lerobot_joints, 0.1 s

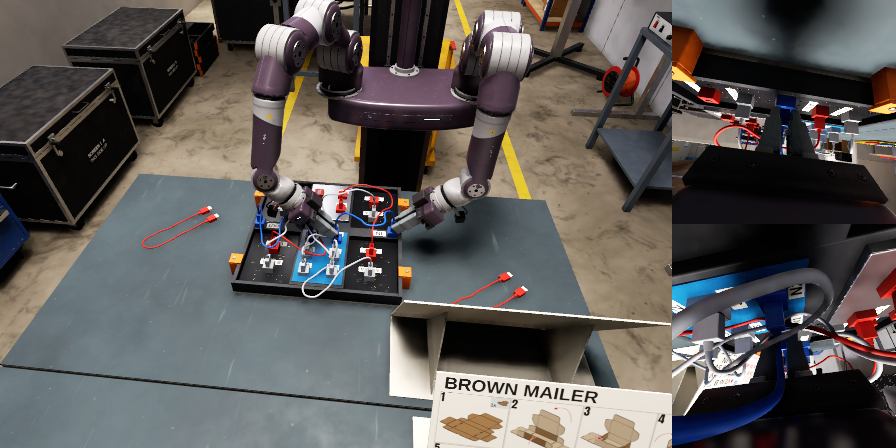R joints 22 48 33 82 -125 -52 21, 425 -182 86, 1 69 -73, -100 1 0, 14. L joints -7 54 20 104 -88 -46 3, 390 -11 82, -2 -72 -69, 100 -4 1, 14. Torso joints 777. Base. Camera 1189 -114 837, -72 -5 -69, -8 100 0
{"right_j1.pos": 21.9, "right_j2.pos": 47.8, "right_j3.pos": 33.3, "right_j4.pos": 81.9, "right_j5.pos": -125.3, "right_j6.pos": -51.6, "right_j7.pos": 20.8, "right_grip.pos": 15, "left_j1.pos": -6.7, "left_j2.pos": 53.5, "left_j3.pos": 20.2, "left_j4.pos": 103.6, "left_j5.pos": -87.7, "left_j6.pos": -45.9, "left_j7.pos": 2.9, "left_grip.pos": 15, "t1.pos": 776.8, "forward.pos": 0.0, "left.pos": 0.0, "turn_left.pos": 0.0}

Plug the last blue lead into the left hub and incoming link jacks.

{"right_j1.pos": 21.9, "right_j2.pos": 48.4, "right_j3.pos": 33.5, "right_j4.pos": 81.5, "right_j5.pos": -124.9, "right_j6.pos": -51.7, "right_j7.pos": 20.4, "right_grip.pos": 1, "left_j1.pos": -6.7, "left_j2.pos": 53.5, "left_j3.pos": 20.1, "left_j4.pos": 103.5, "left_j5.pos": -87.7, "left_j6.pos": -45.8, "left_j7.pos": 3.0, "left_grip.pos": 0, "t1.pos": 776.1, "forward.pos": 0.0, "left.pos": 0.0, "turn_left.pos": 0.0}
